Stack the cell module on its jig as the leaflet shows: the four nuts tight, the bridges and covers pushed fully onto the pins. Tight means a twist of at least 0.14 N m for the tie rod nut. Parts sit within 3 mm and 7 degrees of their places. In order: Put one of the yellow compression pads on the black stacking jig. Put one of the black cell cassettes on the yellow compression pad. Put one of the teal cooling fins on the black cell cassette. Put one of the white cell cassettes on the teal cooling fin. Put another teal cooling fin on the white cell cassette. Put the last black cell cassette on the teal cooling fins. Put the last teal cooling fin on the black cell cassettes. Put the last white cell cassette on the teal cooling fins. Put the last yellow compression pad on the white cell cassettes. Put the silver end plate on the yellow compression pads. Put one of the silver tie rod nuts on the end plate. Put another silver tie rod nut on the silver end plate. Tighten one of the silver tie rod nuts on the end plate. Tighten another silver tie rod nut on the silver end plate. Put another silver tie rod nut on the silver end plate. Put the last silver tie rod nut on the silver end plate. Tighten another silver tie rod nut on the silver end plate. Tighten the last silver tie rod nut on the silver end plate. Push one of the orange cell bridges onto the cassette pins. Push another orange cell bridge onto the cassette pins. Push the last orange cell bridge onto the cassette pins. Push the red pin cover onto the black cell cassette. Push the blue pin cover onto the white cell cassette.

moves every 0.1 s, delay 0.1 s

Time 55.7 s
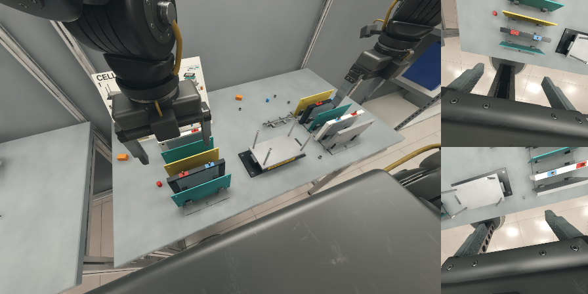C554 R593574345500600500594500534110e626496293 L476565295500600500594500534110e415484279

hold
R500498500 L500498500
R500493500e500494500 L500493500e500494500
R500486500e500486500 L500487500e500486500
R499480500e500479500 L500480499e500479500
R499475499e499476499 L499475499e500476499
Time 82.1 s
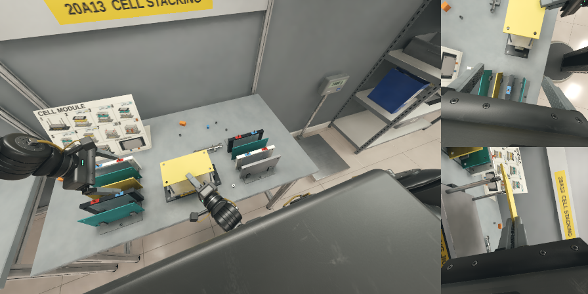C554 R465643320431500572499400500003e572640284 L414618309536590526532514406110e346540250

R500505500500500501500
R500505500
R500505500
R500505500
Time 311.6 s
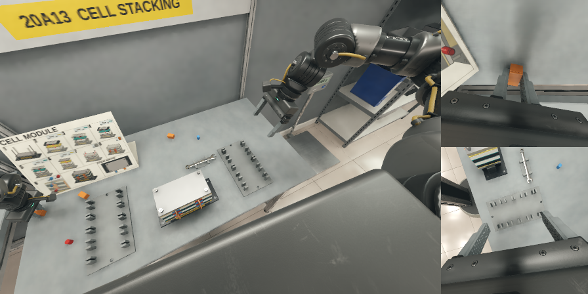C554 R537609354462592494465492593099e618540330 L299685296466594497510500400021e360585263

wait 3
L500495500
L501488500
L504479500501502499500
L509473501502505497500
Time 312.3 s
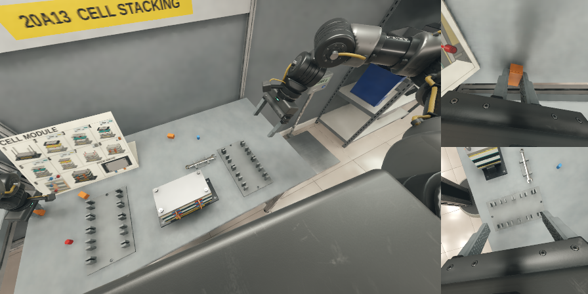C554 R537609354462592494465492593099e618540330 L299683296466594497510500400021e358583262

L522473501506510493500
L535477503509516489500
L546482503512520486500
L552484503513522484500e482478450
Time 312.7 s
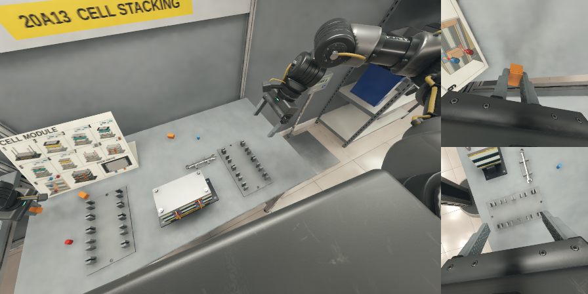C554 R537609354462592494465492593099e618540330 L306673297473596507497506400021e347569248

L556485503515521482500e486484454
L559485503515518481500
L562486502516514480500
L565485501516512479500
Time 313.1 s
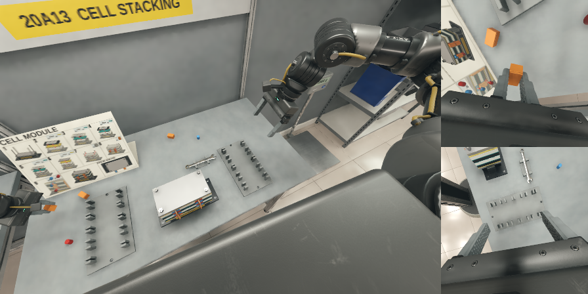C554 R537609354462592494465492593099e618540330 L327667298499596528475527407021e341562230

L566484500516510478500
L566482500516508477500
L565481499516505477500
L564480499515502477500
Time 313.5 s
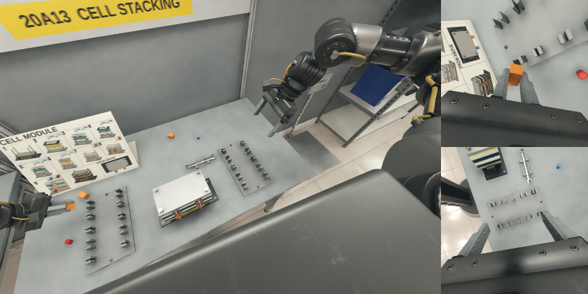C554 R537608354462592494465492593099e618539330 L353660298529584545474553419021e340563217

L563478499515499476500e502506480
L561477499514496475500e502507485
L561476499513494475500
L560477499512492475500
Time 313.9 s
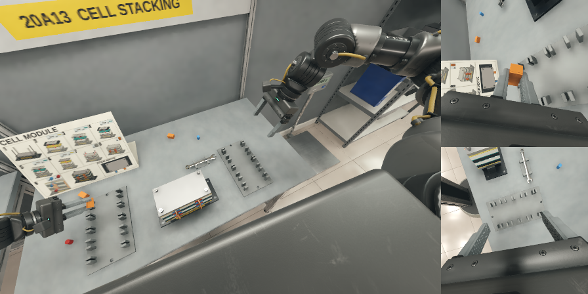C554 R537609354462592494465492593099e618540330 L377652297552561560494572431021e340565208

L558477501511489475500
L556477501510486474500
L555477502508483474500
L553477502507482474500
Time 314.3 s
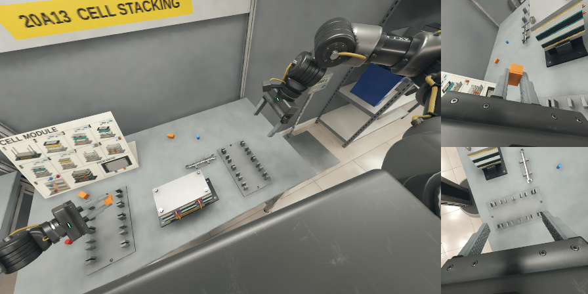C554 R537608354462592494465492593099e618539330 L400643297558533575528578444021e342572206

L549480503505481476500
L545484503502480477500e521552514
L543488503500478478500e529560515
L540491503498477478500e540568513
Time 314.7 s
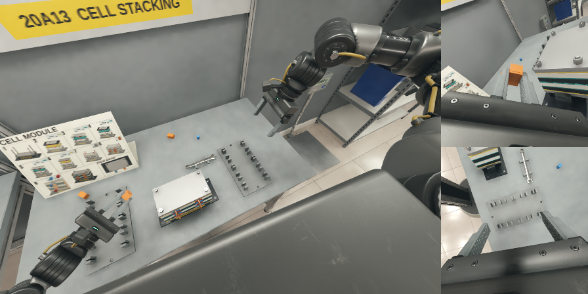C554 R537609354462592494465492593099e618539330 L419634298544510589565565460021e347589209

L540493503496476479500e553575510
L540495502495477480500e568578501
L541499502494477480500e587579487
L540504501492476481500e607574473
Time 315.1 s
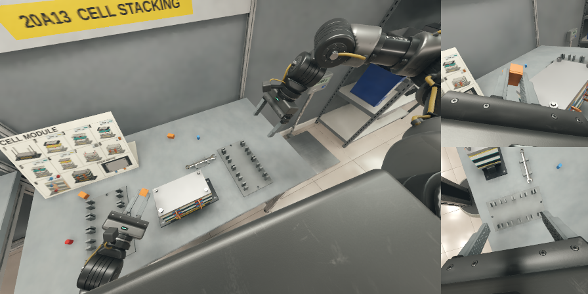C554 R537609354462592494465492593099e618540330 L435631299517507598589541482021e366617213

L540507500490476482500e624562466
L540510500489476483500e635544465
L540511500489477483500e637524470
L537511500489479484500e627505477
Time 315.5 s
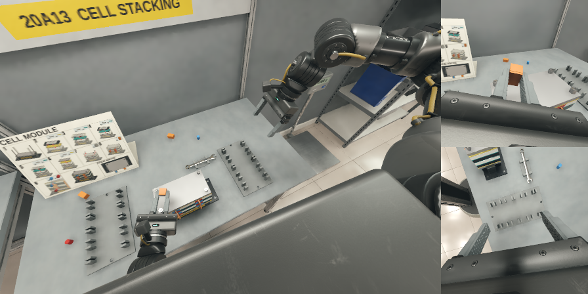C554 R537609354462592494465492593099e618540330 L450634300488519598598516509021e411641201

L529509500491484488500e598494485
L518506500494489492500e563491492
L508502500e530494497
hold
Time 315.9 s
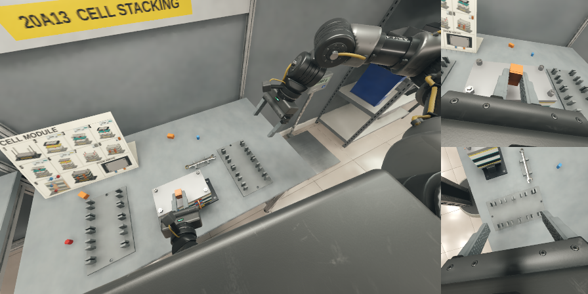C554 R536609354462592494465492593099e617540330 L461637299471534590595502530021e449641194

hold
hold
L501500500500500500500
B496500504
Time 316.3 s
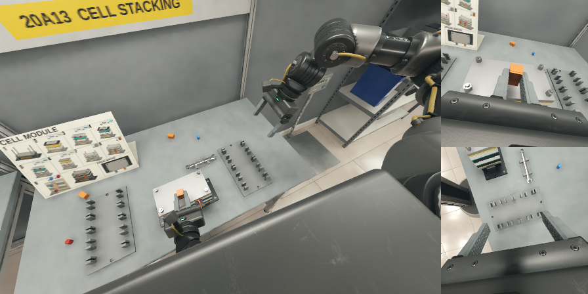C554 R537609354462592494465492593099e618540330 L462638299470535589595501531021e453641194

L500500500 B483500514
B467499528
R500497494 B457498538
R500496492 B458498538
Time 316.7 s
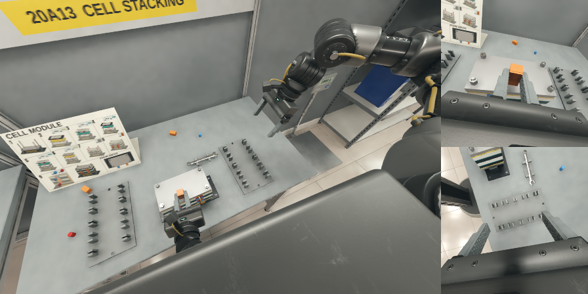C555 R537610353462592493465492593099e618539327 L462638298470535589595501532021e453640191

B466499529
B483500514
hold
R500504509
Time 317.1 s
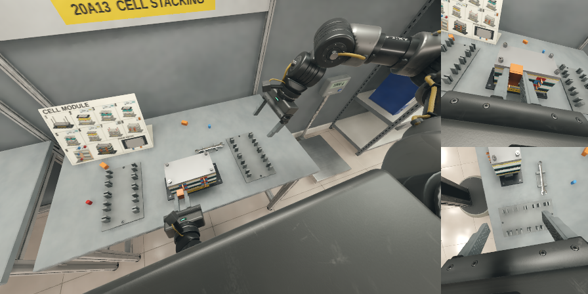C554 R536608355462592495465491593099e617540333 L462637300470534589595501531021e453641197

hold
hold
hold
hold
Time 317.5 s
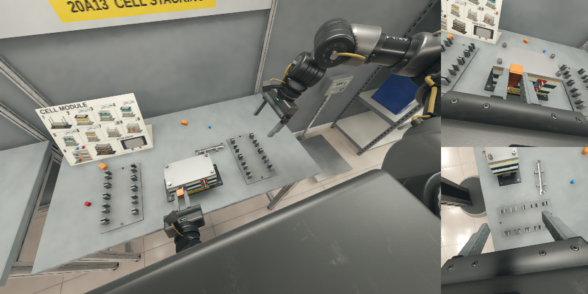C554 R537609354462592494465492593099e618540329 L462638299470535589595501532021e453641193

hold
hold
hold
hold
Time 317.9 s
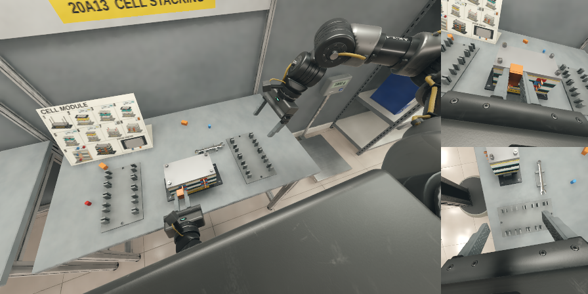C554 R537609354462592494465492593099e617540329 L462638299470535589595501531021e453641193

L500503498
L500510499e499498492
L500524501e495498488
L501537502
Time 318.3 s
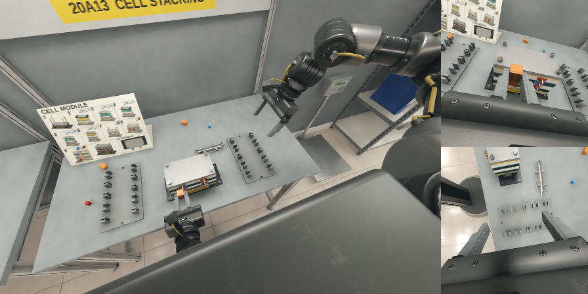C554 R537609354462592494465491593099e617540330 L462639300470534589595501531021e452641193

L500544504
L498544507
L496535510
L495524511
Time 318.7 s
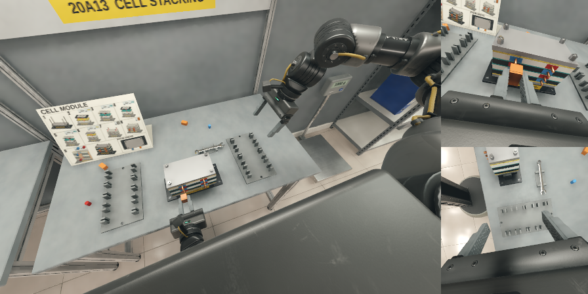C554 R537609354462592494465492593099e617540330 L462655301470534589595501532021e447641192

L497512510
L498505507500500500500
hold
hold
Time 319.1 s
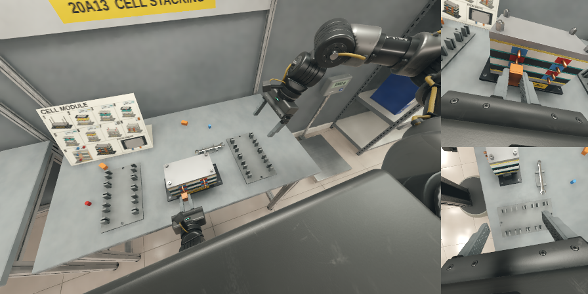C554 R537609354462592494465492593099e617540330 L461661305470534589595501532021e445642195

hold
hold
L499500502
L499499504
L498499505
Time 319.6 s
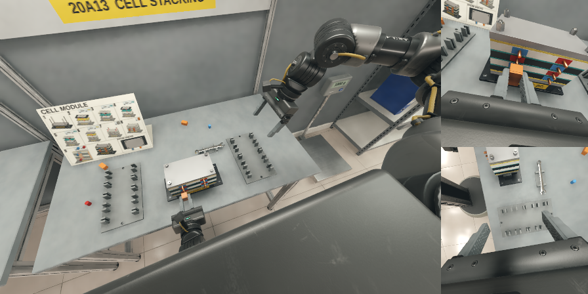C554 R537609354462592494465492593099e617540330 L461661305470534589595501532021e445642195

L498499505
L498500506
L498500506
L498501506
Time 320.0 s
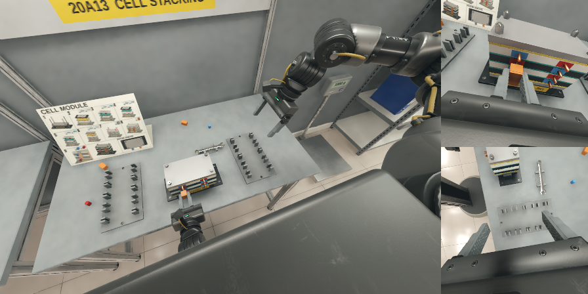C554 R537609354462592494465492593099e617540330 L460661307470534589595501532021e445643197

L498501505
L498501505
L498501505
L498501506
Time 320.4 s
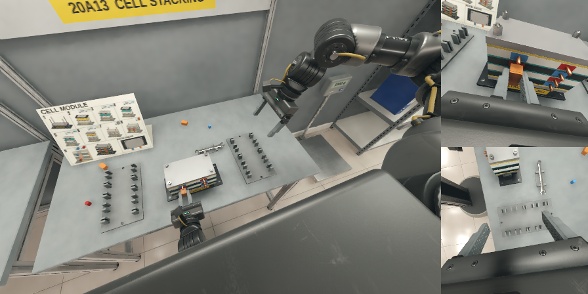C554 R537609354462592494465492593099e617540330 L460662310470534589595501532021e445643199

L498501506499500499500
L497501506
L497501508
L496501509
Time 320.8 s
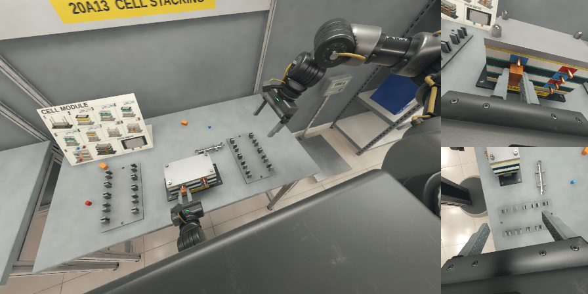C554 R537609354462592494465491593099e617540331 L459662311470535589595500531021e445643201

L499501502500500500500
hold
hold
hold
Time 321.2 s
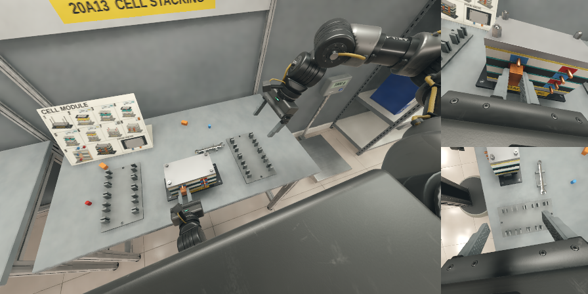C554 R537609354462592494465492593099e617540330 L459662311470535589595500532021e445643200

hold
hold
L500500501
hold
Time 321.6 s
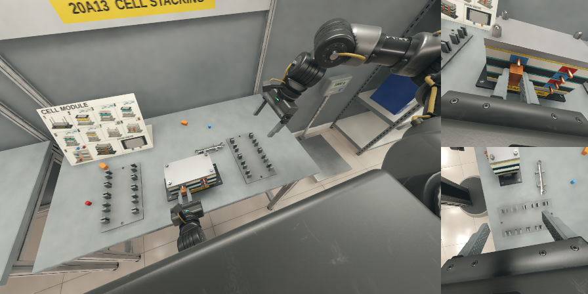C554 R537609354462592494465491593099e617540330 L459662311470535589595501531021e445643200

hold
hold
L500500500
hold
hold
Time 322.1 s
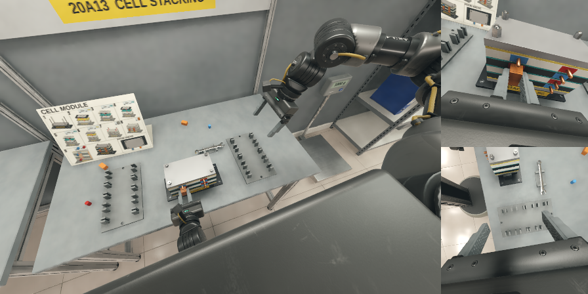C554 R537609354462592494465492593099e617540330 L459662311470535589595501532021e445643200

hold
hold
L500500500500500500515
L500500500500500500513
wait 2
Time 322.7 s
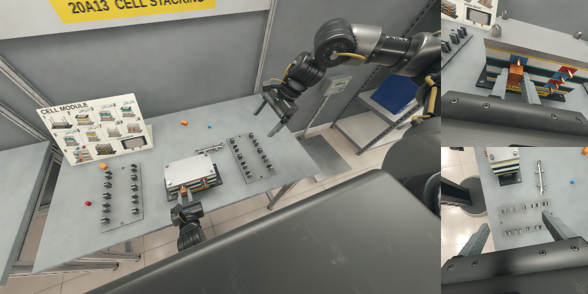C554 R537609354462592494465492593099e617540330 L459662311470535589595501532032e445643200

L500500497
L502501493
L504501487
L506501481
